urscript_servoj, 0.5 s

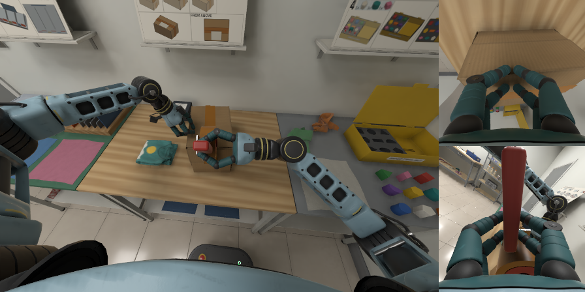R joints 27 34 -42 122 107 -44 1, 362 74 328, -6 100 -3, 81 7 58, 15, tips 19 -16 130, 19 15 131, -19 14 131, -19 -18 131. L joints 94 53 -101 95 -77 60 44, 543 177 203, 18 -38 -91, 98 14 13, 4, tips 18 10 131, 19 -10 131, -19 -12 131, -19 10 131. Torso joints 767. Base. Head 6 52. Camera 128 8 640, 62 6 -78, 10 -99 0
servoj([0.4664, 0.5920, -0.7254, 2.1286, 1.8729, -0.7692, 0.0238]) # right
rq_move(220) # right
set_thumb([0.019, -0.016, 0.130]) # right
set_index([0.019, 0.015, 0.131]) # right
set_middle([-0.019, 0.014, 0.131]) # right
set_ring([-0.019, -0.018, 0.131]) # right
servoj([1.6430, 0.9275, -1.7567, 1.6558, -1.3425, 1.0468, 0.7750]) # left
rq_move(247) # left
set_thumb([0.018, 0.010, 0.131]) # left
set_index([0.019, -0.010, 0.131]) # left
set_middle([-0.019, -0.012, 0.131]) # left
set_ring([-0.019, 0.010, 0.131]) # left
set_torso([0.767])
set_base([0.000, 0.000, 0.0000])
set_head([0.1004, 0.9001])

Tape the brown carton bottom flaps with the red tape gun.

servoj([0.4458, 0.7234, -0.6711, 2.2836, 1.9048, -0.7703, 0.1637]) # right
rq_move(255) # right
set_thumb([0.018, 0.007, 0.119]) # right
set_index([0.020, -0.023, 0.106]) # right
set_middle([-0.017, -0.019, 0.110]) # right
set_ring([-0.018, 0.023, 0.102]) # right
servoj([1.6398, 0.9230, -1.7645, 1.6598, -1.3545, 1.0433, 0.7845]) # left
rq_move(246) # left
set_middle([-0.019, -0.026, 0.135]) # left
set_ring([-0.019, 0.010, 0.132]) # left
set_base([0.000, 0.000, -0.0006])
